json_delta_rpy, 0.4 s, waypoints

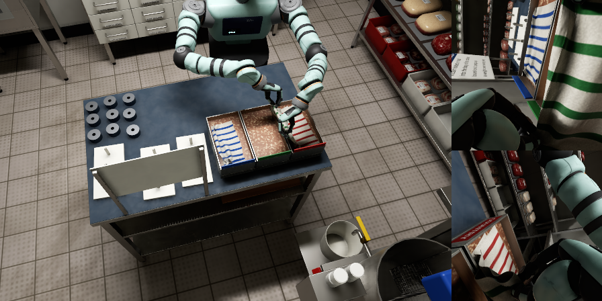R 617 86 1001, 45 17 -88, -16 98 11, 0, tips 15 34 103, 18 45 104, 3 38 106. L 769 108 1005, 56 10 -82, -18 98 0, 0, tips 13 -35 103, 16 -46 105, 4 -42 104. Base. Camera 1436 -189 2075, -50 4 -87, 8 100 0

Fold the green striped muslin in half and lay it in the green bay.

{"right": {"position": {"x": 3.9, "y": -23.1, "z": -5.8}, "rotation": {"roll": -0.1, "pitch": 0.1, "yaw": 0.0}, "thumb": {"thumb_x": 0.0, "thumb_y": 12.3, "thumb_z": -5.0}, "index": {"index_x": -1.3, "index_y": -9.1, "index_z": -4.0}, "middle": {"middle_x": 1.0, "middle_y": -6.2, "middle_z": -4.1}}, "left": {"position": {"x": 4.5, "y": -21.2, "z": -7.0}, "rotation": {"roll": 0.1, "pitch": -0.6, "yaw": 0.0}, "thumb": {"thumb_x": 1.4, "thumb_y": -14.1, "thumb_z": -6.1}, "index": {"index_x": 0.7, "index_y": 13.2, "index_z": -5.8}, "middle": {"middle_x": 0.3, "middle_y": 2.2, "middle_z": -1.5}}, "base": {"forward": 0.0, "left": -0.1, "turn_left": 0.0}}
